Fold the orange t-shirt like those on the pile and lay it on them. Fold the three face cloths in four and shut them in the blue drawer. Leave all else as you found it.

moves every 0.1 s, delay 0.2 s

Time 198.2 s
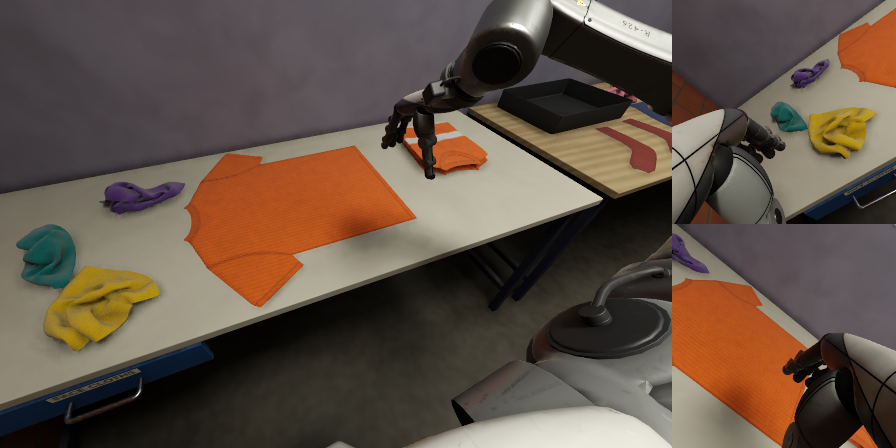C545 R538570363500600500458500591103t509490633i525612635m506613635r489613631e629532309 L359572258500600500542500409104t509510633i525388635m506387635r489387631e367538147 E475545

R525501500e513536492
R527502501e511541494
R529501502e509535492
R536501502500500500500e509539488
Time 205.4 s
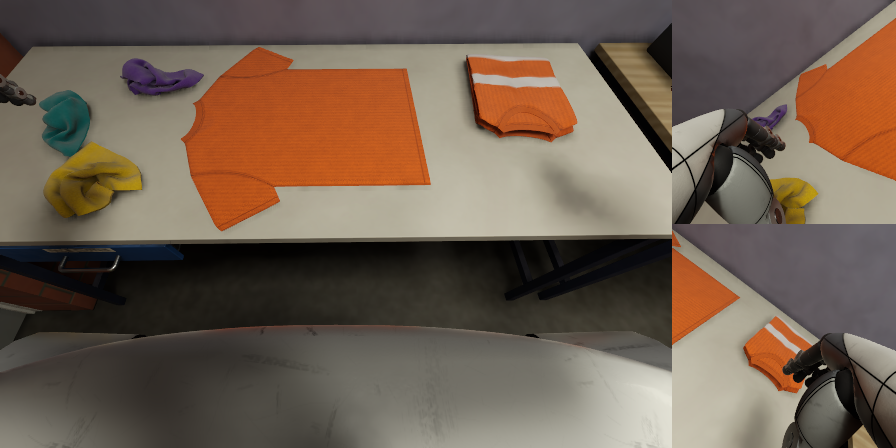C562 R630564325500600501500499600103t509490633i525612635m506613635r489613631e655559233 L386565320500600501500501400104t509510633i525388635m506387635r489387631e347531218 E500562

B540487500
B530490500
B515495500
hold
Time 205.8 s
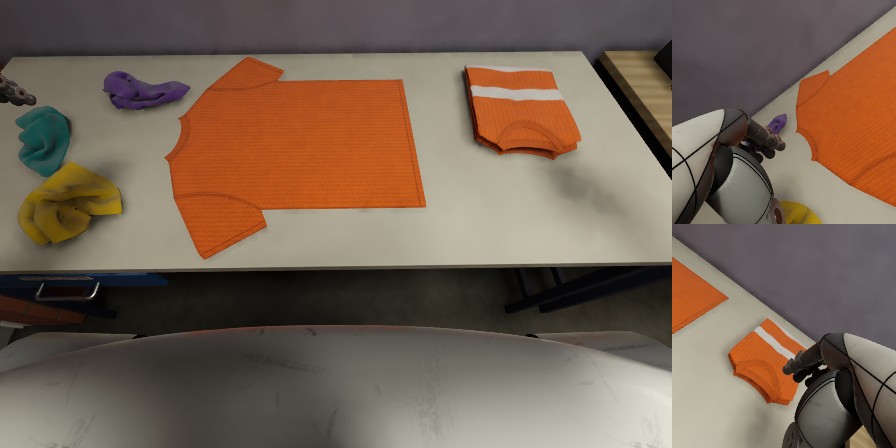C563 R630566324499600500500500600103t509490633i525612635m506613635r489613631e654558227 L386566319500600499500499400104t509510633i525388635m506387635r489387631e346531213 E500562

hold
hold
hold
hold
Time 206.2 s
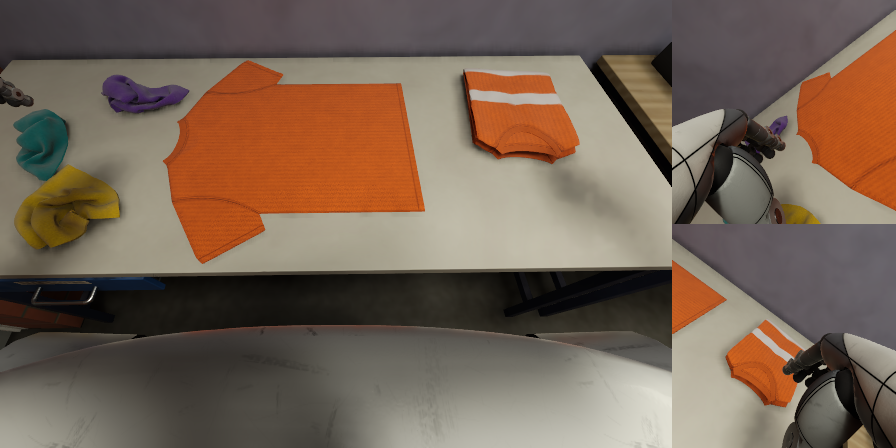C562 R630564325500600501500499600103t509490633i525612635m506613635r489613631e655559231 L386565320500600500500500400104t509510633i525388635m506387635r489387631e347532217 E500562

hold
hold
hold
hold
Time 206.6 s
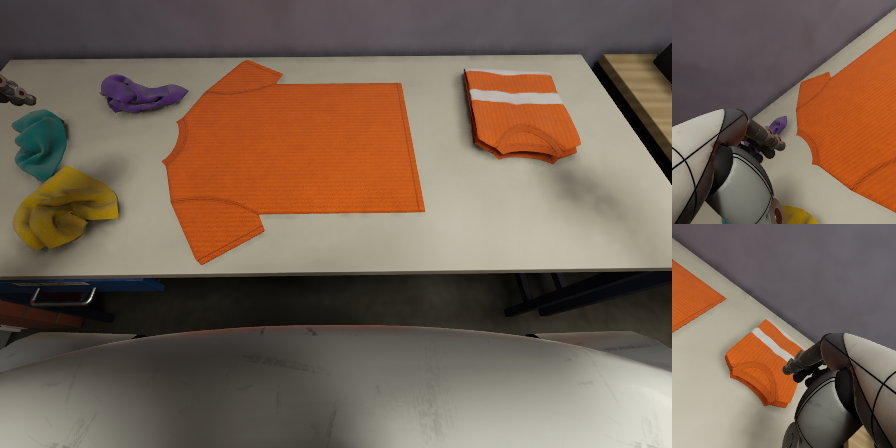C562 R630565325500600500500500600103t509490633i525612635m506613635r489613631e654559230 L386566319500600500500500400104t509510633i525388635m506387635r489387631e346531215 E500562

hold
R498500501500500501500
R493502500500500503500
R486504500499500507500
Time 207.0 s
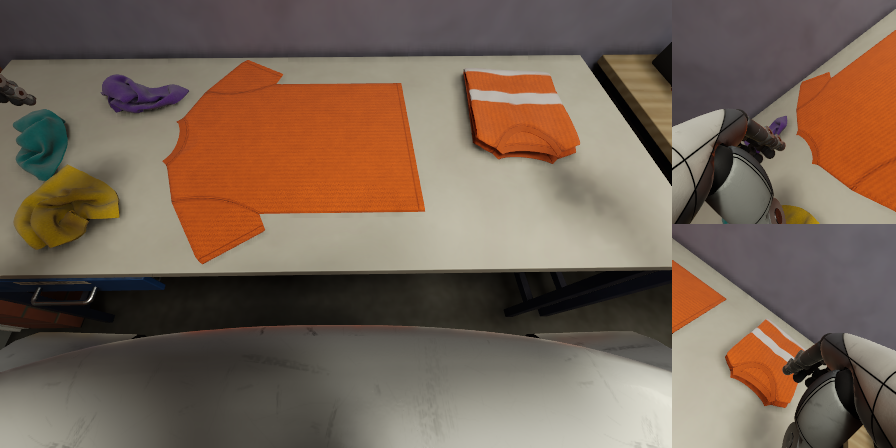C562 R630565325499600500500500600103t509490633i525612635m506613635r489613631e655559230 L386566320500600500500500400104t509510633i525388635m506387635r489387631e346531216 E500562

R478506501498500511500e500501503
R470508502497500514500e500501504
R463509502496501518500e500504504
R456510501494502523500e499506507
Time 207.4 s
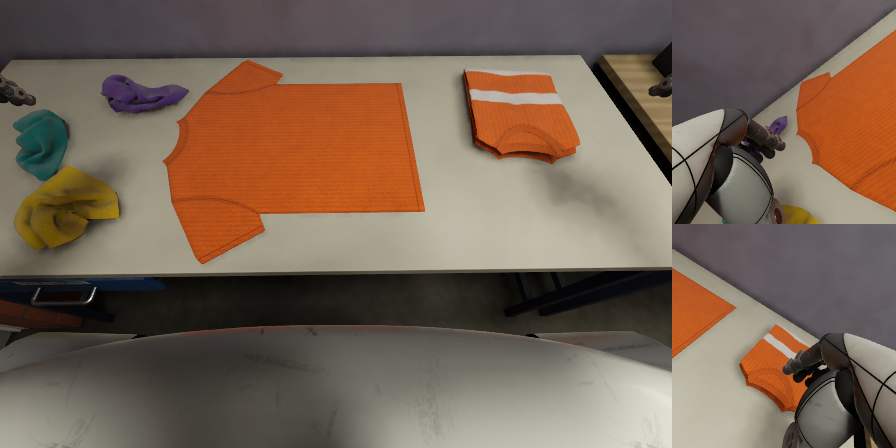C562 R620568326485599497500503600103t509490633i525612635m506613635r489613631e654559232 L386566320500600500500500400104t509510633i525388635m506387635r489387631e346531216 E500562

R450509499492503528500e499507506
R445506497488505532500e499508507
R442502495484506535500e498510510
R441498494480508537500e498510510
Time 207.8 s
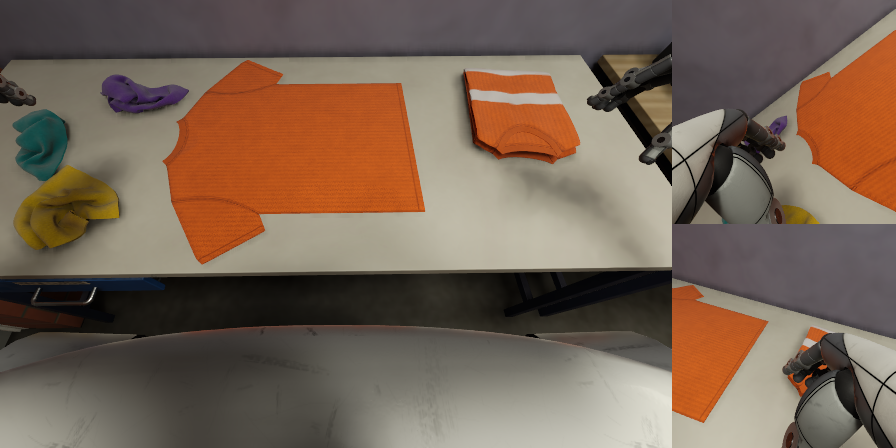C562 R598571326448585487501516599103t509490633i525612635m506613635r489613631e654561235 L386565320500600500500500400104t509510633i525388635m506387635r489387631e346531216 E500562

R443495495474510540500e498510510
R446491496467512542500e497511512
R451488499461513543500e497511511
R458488505454515542500e497511511
